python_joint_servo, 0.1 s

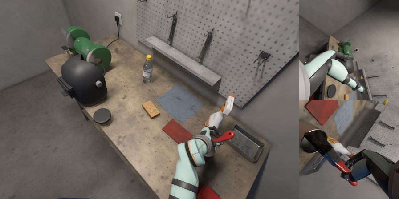R joints -5 68 21 81 33 -52 -18, 380 -793 234, -1 -93 -38, 99 3 -10, 17, tips 13 22 105, 19 50 106, 3 52 105. L joints 80 50 -66 138 41 -97 -128, 437 -7 421, 54 -83 15, -79 -44 43, 81, tips 13 10 103, 18 -89 104, 3 -89 105. Torso joints 373. Camera 143 -478 765, 61 -5 -79, 1 -100 8
right.servo_j([-0.088, 1.179, 0.369, 1.412, 0.580, -0.904, -0.317])
right.gripper.move(0.017)
right.move_thumb(0.013, 0.022, 0.105)
right.move_index(0.019, 0.050, 0.106)
right.move_middle(0.003, 0.052, 0.105)
left.servo_j([1.404, 0.869, -1.147, 2.407, 0.720, -1.689, -2.243])
left.gripper.move(0.081)
left.move_thumb(0.013, 0.010, 0.103)
left.move_index(0.018, -0.089, 0.104)
left.move_middle(0.003, -0.089, 0.105)
torso.move(0.373)

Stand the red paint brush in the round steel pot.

right.servo_j([-0.005, 1.094, 0.348, 1.350, 0.254, -0.839, -0.253])
right.gripper.move(0.002)
right.move_thumb(0.014, 0.035, 0.102)
right.move_index(0.018, 0.040, 0.103)
right.move_middle(0.003, 0.049, 0.104)
left.servo_j([1.403, 0.870, -1.147, 2.407, 0.719, -1.688, -2.243])
